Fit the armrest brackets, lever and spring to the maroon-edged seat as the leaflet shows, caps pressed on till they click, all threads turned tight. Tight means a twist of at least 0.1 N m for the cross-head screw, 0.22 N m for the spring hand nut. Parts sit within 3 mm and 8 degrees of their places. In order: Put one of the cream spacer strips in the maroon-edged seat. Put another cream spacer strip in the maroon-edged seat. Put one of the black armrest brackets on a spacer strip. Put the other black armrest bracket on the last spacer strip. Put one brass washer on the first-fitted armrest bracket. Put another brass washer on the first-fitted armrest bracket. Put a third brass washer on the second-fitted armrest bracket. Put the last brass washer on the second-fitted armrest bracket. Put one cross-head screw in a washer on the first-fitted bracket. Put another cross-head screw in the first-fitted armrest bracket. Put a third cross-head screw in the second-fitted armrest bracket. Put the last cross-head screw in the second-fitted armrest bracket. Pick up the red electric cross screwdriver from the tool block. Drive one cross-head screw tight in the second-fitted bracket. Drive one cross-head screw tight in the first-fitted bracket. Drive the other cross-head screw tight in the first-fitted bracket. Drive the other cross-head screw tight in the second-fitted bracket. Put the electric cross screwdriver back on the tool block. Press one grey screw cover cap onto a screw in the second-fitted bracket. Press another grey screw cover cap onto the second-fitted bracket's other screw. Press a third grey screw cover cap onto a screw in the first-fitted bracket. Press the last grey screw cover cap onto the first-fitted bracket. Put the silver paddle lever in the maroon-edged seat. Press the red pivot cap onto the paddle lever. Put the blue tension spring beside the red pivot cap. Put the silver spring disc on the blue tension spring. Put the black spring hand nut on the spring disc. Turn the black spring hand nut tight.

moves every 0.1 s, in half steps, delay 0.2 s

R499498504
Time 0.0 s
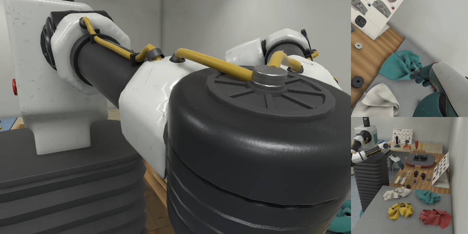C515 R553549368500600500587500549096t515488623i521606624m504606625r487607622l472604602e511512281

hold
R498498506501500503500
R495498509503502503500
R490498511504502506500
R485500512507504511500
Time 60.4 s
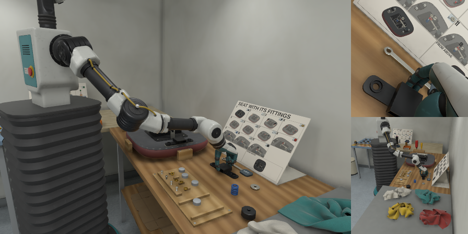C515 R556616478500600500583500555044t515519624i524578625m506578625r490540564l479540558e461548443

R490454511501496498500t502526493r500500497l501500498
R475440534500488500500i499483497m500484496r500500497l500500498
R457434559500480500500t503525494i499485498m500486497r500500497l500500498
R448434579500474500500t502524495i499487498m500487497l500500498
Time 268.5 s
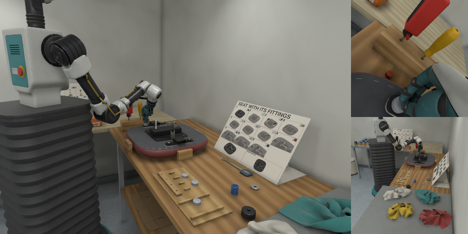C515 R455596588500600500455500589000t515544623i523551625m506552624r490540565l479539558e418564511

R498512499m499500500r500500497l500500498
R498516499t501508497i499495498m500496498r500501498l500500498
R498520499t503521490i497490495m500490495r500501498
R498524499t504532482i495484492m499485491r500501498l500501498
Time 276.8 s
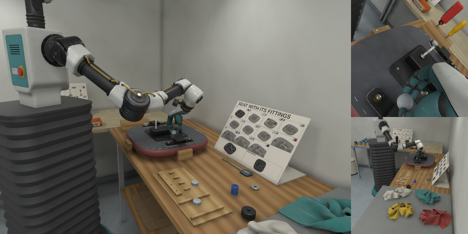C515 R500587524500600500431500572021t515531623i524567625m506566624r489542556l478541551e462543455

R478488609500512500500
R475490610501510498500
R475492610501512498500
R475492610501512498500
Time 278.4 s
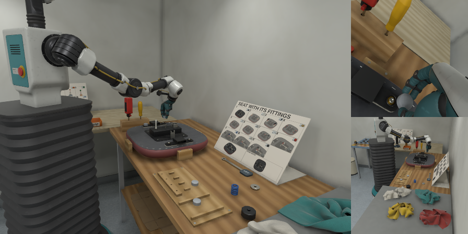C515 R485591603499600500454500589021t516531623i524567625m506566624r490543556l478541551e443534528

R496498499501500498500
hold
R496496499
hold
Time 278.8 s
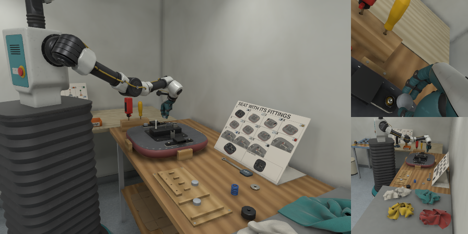C515 R485591603500600500454500589021t517531623i524567625m506566624r490543556l478541551e443534528

R493502495
R484514492
R477524492
R479528493
R485524495t500516495
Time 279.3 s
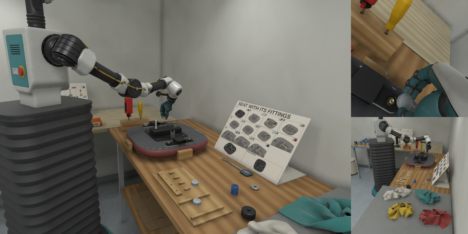C515 R484594602500600500455500589021t517531623i524567625m506566624r490543556l478541551e441538526

R492516499
R497504503
R499500504
R497500501
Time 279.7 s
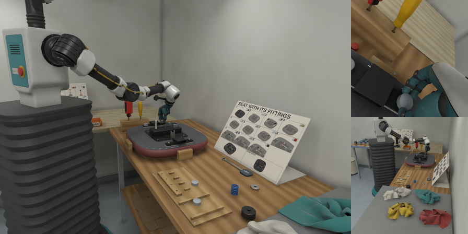C515 R482598601500600500455500589021t516531623i524567625m506566624r490543556l478541551e440539526

R496502499
hold
hold
hold
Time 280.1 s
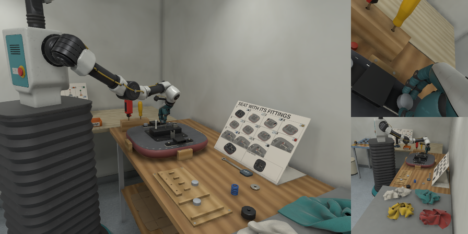C515 R482599602500600500455500589021t515531623i524567625m506566625r490543556l478541551e440539526

Rt501508498i499495499m500496499
Rt501500500i500500501m500499500
Rt500498500i500502500m500502500
Rt500498500i500502500m500503500
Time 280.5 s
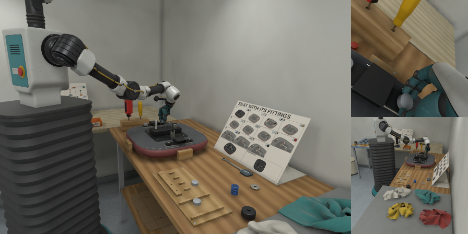C515 R482599602500600500455500589022t515530624i524567625m506566625r490543556l478541551e440538526

hold
Rm500501500
R496492499t500501500i500499500
R496484499
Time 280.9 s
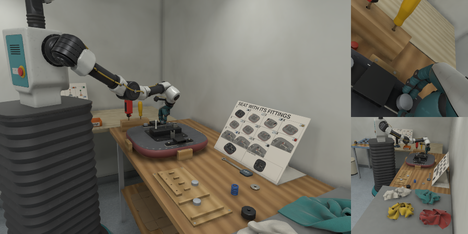C515 R482599602500600500455500589027t515527624i524569625m506569625r490543556l478541551e440539526

R498476499
R499476502
R499480504t500499500r500499502l500500501
Rt500497500i500501500r500498503
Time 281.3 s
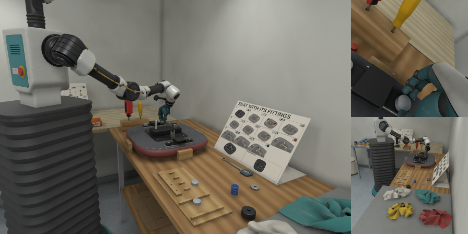C515 R482597602500600500454500589026t515528624i524568625m506569625r490543556l478541551e440539526

Rm500501500r501497504l501498505
Rt500497500r500499506l500499503
Rl501498504
Rr500500504l501499503
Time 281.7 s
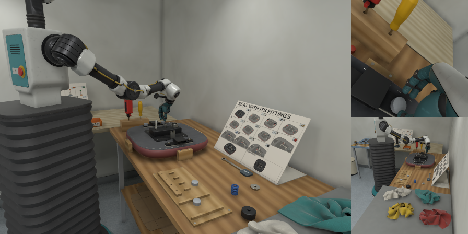C515 R482595602500600500455500589029t515525624i524569625m506569625r490540560l478540555e440538527

Ri500501500l501499503
R497496497r500500502
Rl500500501
Rl500500501
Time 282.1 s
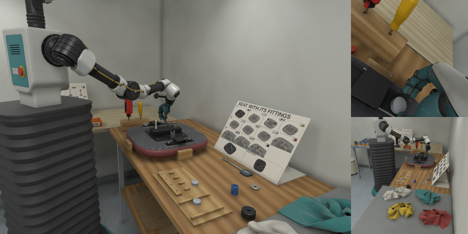C515 R482595602500600500455500589031t515524624i524570625m507570625r490540565l479539558e440539526

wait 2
Rt500504500i499496500m500496500
hold
Ri500496500m500496500
Rt500503500i500496500m500496500
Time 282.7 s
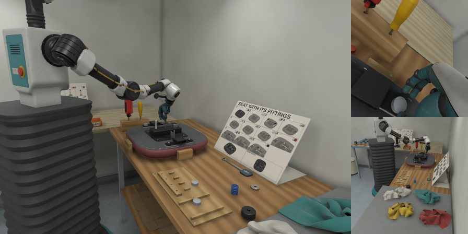C515 R482595602500600500455500589027t515526624i524568625m507568625r490540566l479539559e440539526

Ri500496500m500496500
Rt500503500i500496500m500496500
Rt500503500i500496500m500496500
Rt500503500i500496500m500496500
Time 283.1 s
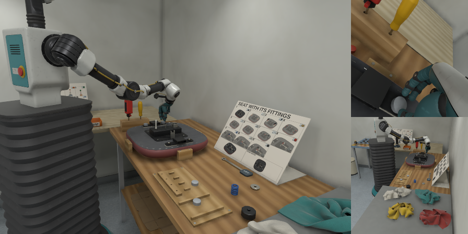C515 R482595602500600500455500589019t515529624i524563625m506562625r490540566l479539559e440539526

Rt500503500i500496500m500496500
Rt500503500i500495500m500496500
Rt500503500i500495500m500496500
Rt499503500i500495500m500495500
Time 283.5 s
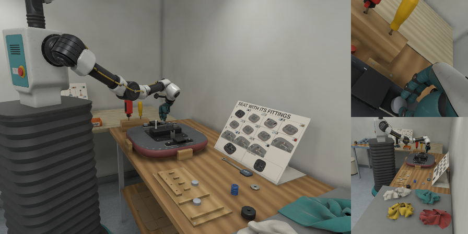C515 R482595602500600500455500589010t515533624i524558625m506557625r490540566l479539559e440539526

Rt499498500i500495500m500495500
Rt500503499i500498499m500499499
Rt501514496i498493497m499495497r500500498l500501498
Rt500503500i500499500m500499500r500499500l500501500
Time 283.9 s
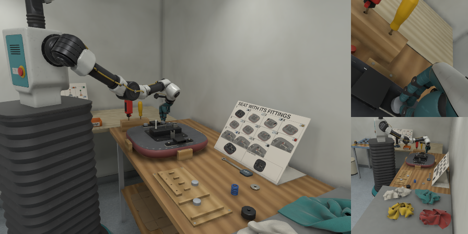C515 R482595602500600500455500589002t515534624i524552626m507552625r490540566l479539559e440539526

Rt500500501r500500501l500500501
Rt500500502r500500501
R496500499t500502501m500500501
R496504499t500504500
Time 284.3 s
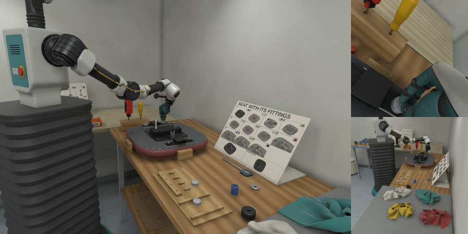C515 R482595602500600500455500589000t515539624i524550625m506551625r490540566l478539559e440539526

R496510499t501510496i499495498m499495498r500500499l501500499
R498512499t503523490i497489495m499489494r500500497l501500497
R497516497t504533482i495484492m498484490
R497520497r500500497l501500497
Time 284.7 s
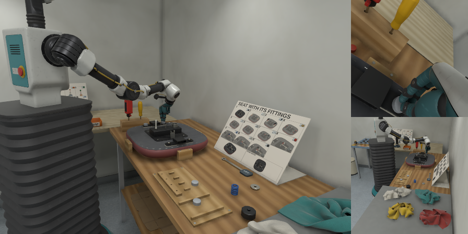C515 R482596602500600500455500589000t515542624i524550625m506550625r490540566l479539559e440538527

R497520497r500500497l501500497
R498520495r500500497
Rr500500497l500500498
Rr500500497l500500498
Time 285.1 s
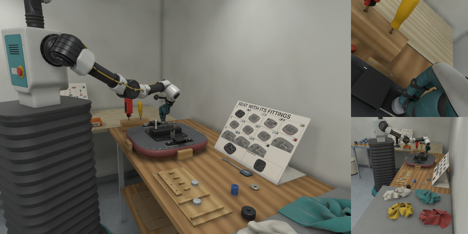C515 R482597603500600501455499589000t515545623i524548624m506548624r490540562l479539555e441537527

Rl500501498
R498518495t504528485m498487492
R498504495t503517492i498495497m499496496r500500501l500500501
R502486490t501494499i500511501m501512500r500500503l500499503
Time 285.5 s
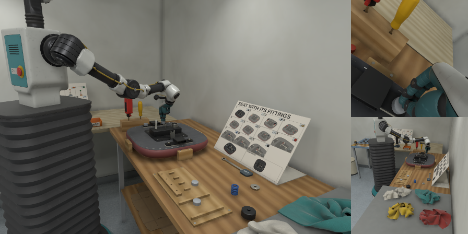C515 R482597603500600501454499589000t515545623i524548624m506548624r490540558l479540552e441537527

R512468468498498499500t500477502i500519502m501526503r500499504l500499506
R524454439500496500500t499474503i501517501m500520502r499502505
R534460410500494500500t499482502i500515500m499513501r500501504
R542470396500494500500r500501503l500500502
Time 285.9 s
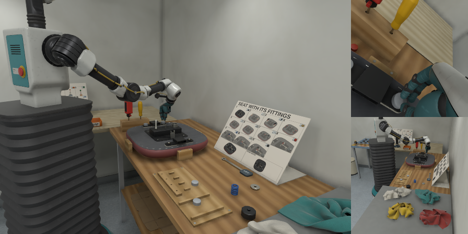C515 R485592597500600500453500588025t515527624i524565626m507569626r490540563l479539558e442543522

R548478392497494501500
R548482392497492501500
R547488394499492502500
R548492392500492500500
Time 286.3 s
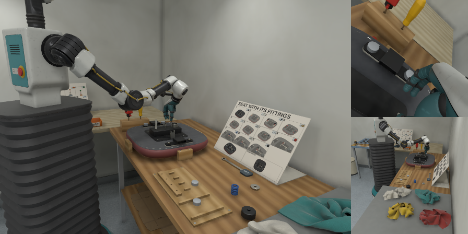C515 R494588575500600500449500586038t515521625i524573625m506573626r490540566l478539560e449548506

R548494392500494500500
R543498399497494501500
R532502422497496501500
R520506450500496500500
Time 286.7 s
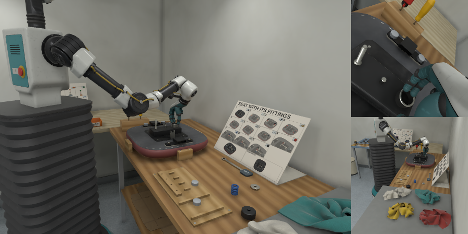C515 R504587554500600499445501584038t515521625i524573625m506573626r490540566l478539560e457548488

R508504477500498500500
hold
R498496499
hold
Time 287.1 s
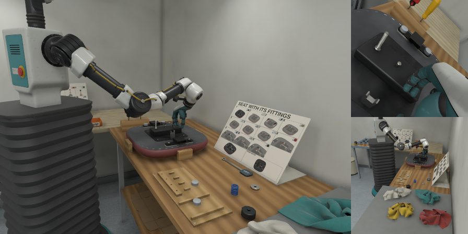C515 R507589547500600499444501583038t515521625i524573625m506573626r490540566l478539560e459547484

hold
B499498498
B496494491
B492488480
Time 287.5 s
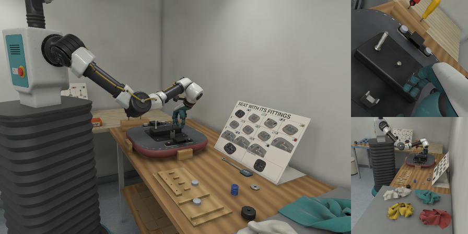C515 R507589547500600499444501583038t515521625i524573625m506573626r490540566l478539560e459547483

B487481470
R498496493 B483475462
B480471455
B477468450
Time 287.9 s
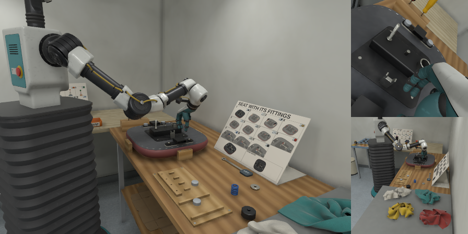C515 R515589526500600499451501587038t515521625i524573625m506573626r490541566l478539560e462547466

B476466447
B476467448
B478469450
B480471454
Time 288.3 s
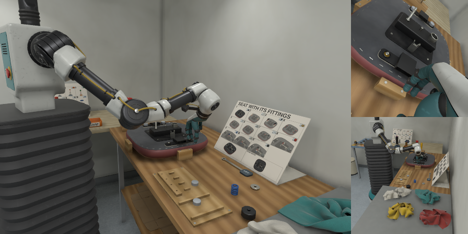C515 R524589484499600499465501594038t515521625i524573625m506573626r490541566l478539560e462547434

B482475460
B486480468
B490485478
B495492488
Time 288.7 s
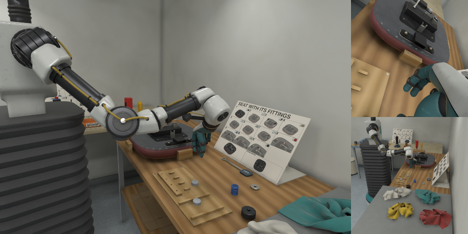C515 R526589451499600499477500597038t515521625i524573625m506573626r490541566l478539560e458547409

hold
hold
hold
hold
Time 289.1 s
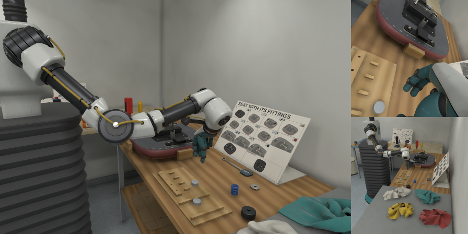C515 R525589446500600499479501598038t515521625i524573625m506573626r490541566l478539560e457548405

hold
hold
hold
hold
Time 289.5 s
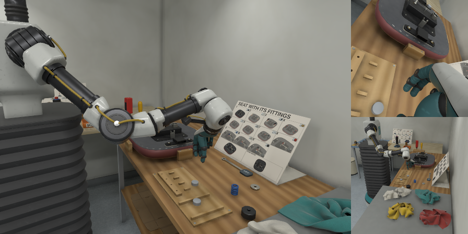C515 R526589445499600499479501598038t515521625i524573625m506573626r490541566l478539560e458547405

hold
R497510501
R497528501
R497554503
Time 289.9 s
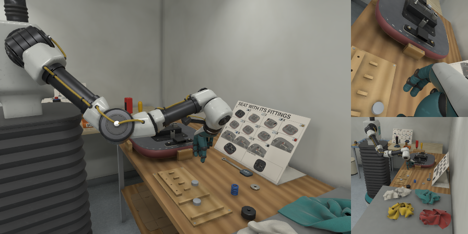C515 R526589446499600499479501598038t515521625i524573625m506573626r490541566l478539560e458547405

R498570506501500498500
R498562506
R499542504
R497518501
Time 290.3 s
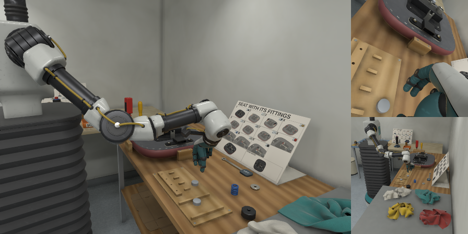C515 R526602446500600499479500598038t515521625i524573625m506573626r490541566l478539560e457549409

hold
hold
hold
hold
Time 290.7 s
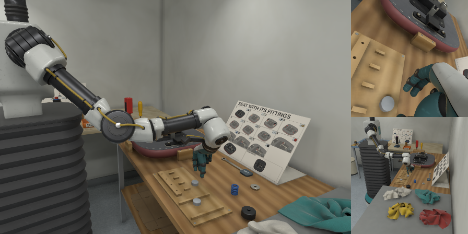C515 R526605447500600499479501598038t515521625i524573625m506573626r490541566l478539560e457549410

R487506500
R480516497
R476530496
R480538497
R485538499502498501500
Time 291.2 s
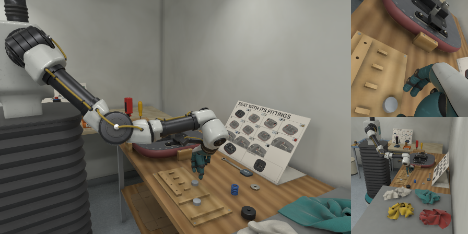C515 R524608446500600499479501598038t515521625i524573625m506573626r490541566l478539560e454552408

R491530501
R496514501
hold
hold
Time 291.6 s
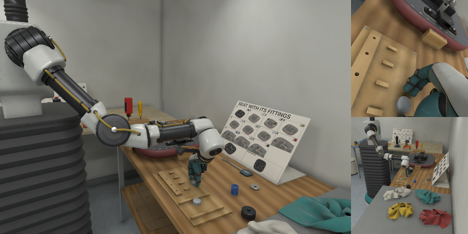C515 R522615446500600500478500598038t515520625i524573625m506573626r490541566l478539560e454552410

R498498499t500507500i500494500m500494500
Rt500504499i499497500m500498499
Rt501513497i499495499m500494498r500500498l500501498
Rt502521495i499492498m500491497r500500497l501500497
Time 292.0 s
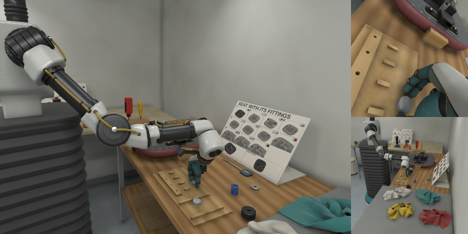C515 R522615446500600500478500598032t515523625i524569625m506570625r490541566l478539560e454552410

Rt502520494i499490497m500490497l501501497
Rt501515496r500500497l501501497
R498494499t501515496i499490498m500492498r500500497
R497482501t501515495r500500497l500500498
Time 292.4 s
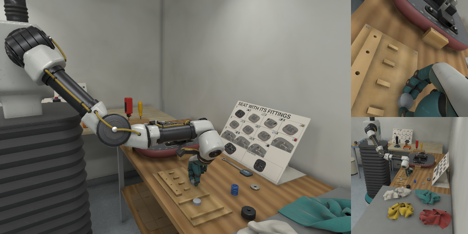C515 R522616446500600500478500598021t516531623i524568625m506567624r490541562l479540556e454552410

R495466509t501516495r500500497l500500498
R484456539501496498500t501518494i498489497m500491497l500500498
R470456570500492500500r500501497l500501498
R461458596500490500500
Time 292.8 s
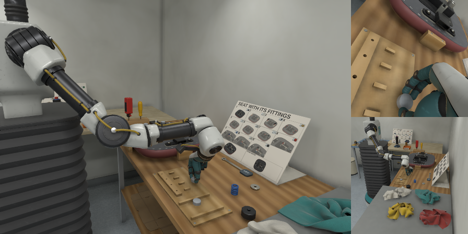C515 R521611448500600500478500597020t516531623i524567625m506566624r490540559l479540553e452553409

R459460607500488500500
R459462608500488500500r499501499l500501499
R459460608500488500500
R458460606500488500500
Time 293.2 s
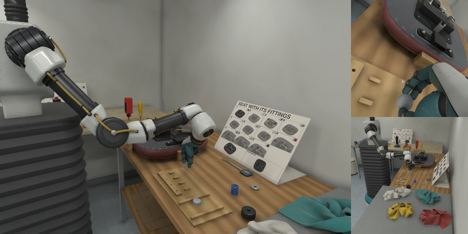C515 R514603469500600500470500595020t516531623i524567625m506565624r490542557l478541552e449557421

R458460606500488500500
R458462606500488500500
R457462608500488500500
R459466607500488500500
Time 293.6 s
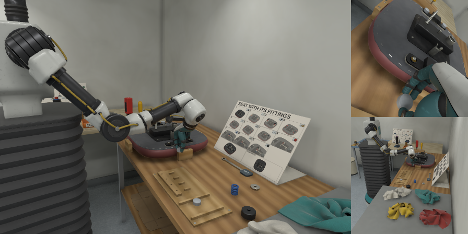C515 R506596491500600500462500593020t516531623i524567625m506565624r490542556l478542551e446556438

R462474601500490500500
R467484580500492500500
R477494551500494500500
R489498526
